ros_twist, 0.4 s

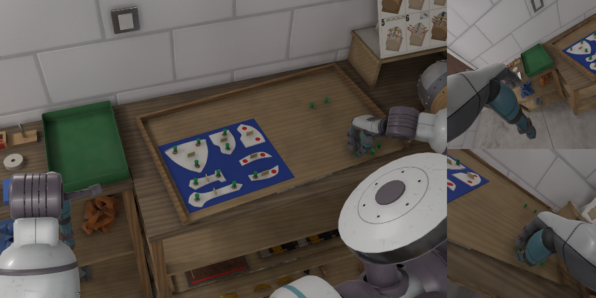R 623 -373 44, 4 -1 -100, 99 -14 4, 11, tips 21 43 153, 33 73 155, 9 74 155. L 561 563 310, 0 0 -100, -100 0 0, 119, tips 21 14 152, 30 -130 154, 6 -130 154. Base. Camera -179 544 1221, 61 -32 -72, -45 -89 1

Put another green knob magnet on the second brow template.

right_twist: {linear: {x: 0.001, y: 0.001, z: -0.008}, angular: {x: 0.00, y: 0.00, z: 0.00}}
right_gripper: {position: 0.000}
right_thumb: {thumb_x: 0.000, thumb_y: 0.006, thumb_z: -0.002}
right_index: {index_x: 0.000, index_y: -0.008, index_z: -0.002}
right_middle: {middle_x: 0.000, middle_y: -0.007, middle_z: -0.002}
left_twist: {linear: {x: 0.000, y: 0.000, z: 0.000}, angular: {x: 0.00, y: 0.00, z: 0.00}}
left_gripper: {position: 0.119}
left_thumb: {thumb_x: 0.000, thumb_y: 0.000, thumb_z: 0.000}
left_index: {index_x: 0.000, index_y: 0.000, index_z: 0.000}
left_middle: {middle_x: 0.000, middle_y: 0.000, middle_z: 0.000}
cmd_vel: {linear: {x: 0.000, y: 0.000}, angular: {z: 0.000}}
